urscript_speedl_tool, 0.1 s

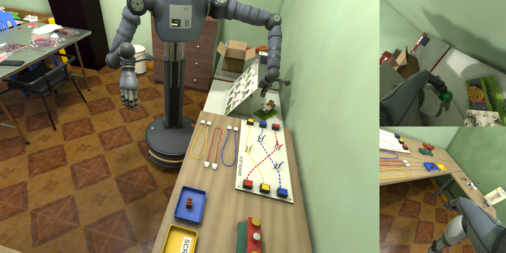R -225 584 822, 0 100 0, 18 0 -98, 96, tips 15 -12 123, 21 106 124, 4 106 125, -13 107 122, -28 104 102. L 544 731 1179, -13 99 5, -41 0 -91, 24, tips 15 -27 124, 24 -67 126, 6 -66 125, -10 -44 56, -22 -42 51. Base. Camera 845, 4 67 74, 100 -7 0

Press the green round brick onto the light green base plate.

speedl(in_tool([0.000, 0.000, 0.000, 0.00, 0.00, 0.00]), a=5) # right
rq_move(0) # right
set_thumb([0.000, 0.000, 0.000]) # right
set_index([0.000, 0.000, 0.000]) # right
set_middle([0.000, 0.000, 0.000]) # right
set_ring([0.000, 0.000, 0.000]) # right
set_little([0.000, 0.000, 0.000]) # right
speedl(in_tool([-0.057, 0.184, -0.021, -0.09, 0.01, -0.65]), a=5) # left
rq_move(230) # left
set_thumb([0.000, 0.000, 0.000]) # left
set_index([0.000, 0.000, 0.000]) # left
set_middle([0.000, 0.000, 0.000]) # left
set_ring([0.000, 0.000, 0.000]) # left
set_little([0.000, 0.000, 0.000]) # left
set_base([0.000, 0.000, 0.00])
